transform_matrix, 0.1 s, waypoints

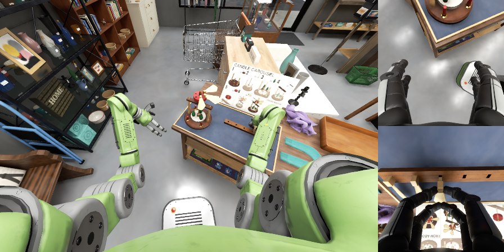R 527 -483 74, 37 -26 -89, 57 82 0, 7, tips 19 -12 146, 18 11 146, -18 5 145, -18 -5 145. L 560 142 128, 19 -42 -89, -88 -47 3, 126, tips 18 74 147, 18 -74 147, -18 -74 147, -18 74 147. Base. Camera 106 -8 737, 57 -6 -82, -10 -100 0
right matrix: -0.736 0.567 0.370 0.527 0.506 0.824 -0.256 -0.483 -0.450 -0.001 -0.893 0.074; gripper: 0.007; thumb: 0.019 -0.012 0.146; index: 0.018 0.011 0.146; middle: -0.018 0.005 0.145; ring: -0.018 -0.005 0.145
left matrix: 0.435 -0.880 0.192 0.560 -0.776 -0.474 -0.416 0.142 0.457 0.031 -0.889 0.128; gripper: 0.126; thumb: 0.018 0.074 0.147; index: 0.018 -0.074 0.147; middle: -0.018 -0.074 0.147; ring: -0.018 0.074 0.147
base: 0.000 0.000 0.000

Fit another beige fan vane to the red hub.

right matrix: -0.768 0.500 0.400 0.557 0.443 0.866 -0.233 -0.438 -0.463 -0.002 -0.886 0.128; gripper: 0.000; thumb: 0.019 0.000 0.141; index: 0.018 -0.007 0.139; middle: -0.018 -0.008 0.138; ring: -0.018 0.008 0.138
left matrix: 0.434 -0.880 0.193 0.560 -0.776 -0.474 -0.416 0.142 0.458 0.031 -0.888 0.128
base: 0.000 -0.001 0.000
